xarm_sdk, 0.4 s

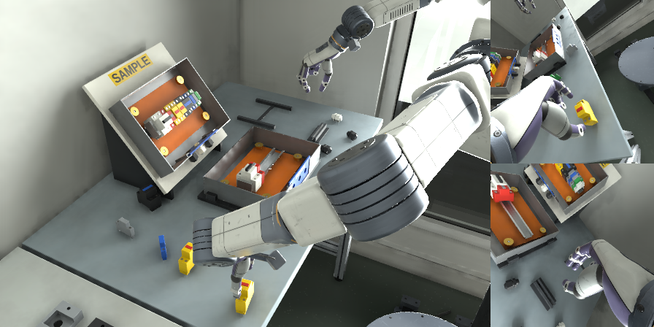R 590 -125 179, 0 0 -100, 77 64 -1, 26, tips 15 26 124, 24 67 125, 7 67 125, -10 40 66, -22 39 59. L 303 498 84, 0 0 -100, -41 91 0, 40, tips 15 -9 124, 15 -85 126, 6 -44 74, -10 -40 66, -21 -40 59. Base. Camera -140 972 837, 55 -60 -59, -73 -68 0
right.set_servo_cartesian([589.7, -125.1, 178.8, -179.7, 0.1, 129.7])
right.set_gripper_position(233)
right.move_thumb(14.7, 25.9, 124.1)
right.move_index(23.6, 67.3, 125.4)
right.move_middle(6.5, 67.2, 125.4)
right.move_ring(-9.7, 40.1, 65.8)
right.move_little(-21.7, 39.4, 59.5)
left.set_servo_cartesian([302.6, 498.0, 83.7, 180.0, 0.2, -156.0])
left.set_gripper_position(352)
left.move_thumb(15.0, -9.4, 124.3)
left.move_index(15.2, -84.6, 125.7)
left.move_middle(6.0, -43.7, 74.0)
left.move_ring(-9.6, -40.1, 65.8)
left.move_little(-21.0, -39.6, 59.2)
base.move(0.0, 0.0, 0.0)

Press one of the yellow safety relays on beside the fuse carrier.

right.set_servo_cartesian([589.9, -125.2, 178.4, -179.7, 0.1, 129.7])
right.set_gripper_position(232)
right.move_thumb(14.5, 26.1, 124.4)
right.move_middle(6.6, 67.4, 125.5)
right.move_ring(-9.8, 40.1, 65.6)
right.move_little(-21.3, 39.4, 58.9)
left.set_servo_cartesian([303.3, 492.7, 79.7, 179.9, 0.1, -155.5])
left.set_gripper_position(354)
left.move_thumb(15.1, -9.2, 124.3)
left.move_index(15.2, -84.7, 125.7)
left.move_middle(6.5, -43.1, 74.1)
left.move_ring(-9.7, -40.0, 65.4)
left.move_little(-20.8, -39.5, 59.2)
